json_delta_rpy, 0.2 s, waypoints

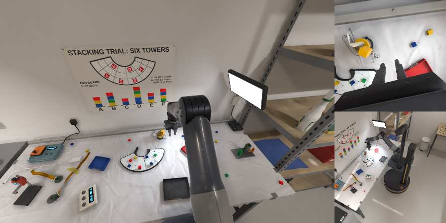R 628 22 85, 0 1 -100, 20 -98 -1, 28. Base. Head -8 38. Camera 27 142 758, 78 -11 -62, -14 -99 0

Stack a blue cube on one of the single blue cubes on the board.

{"arm": {"position": {"x": 24.2, "y": -43.8, "z": -10.0}, "rotation": {"roll": -0.1, "pitch": -0.4, "yaw": 8.7}}, "base": {"forward": 0.3, "left": 0.1, "turn_left": 0.0}}
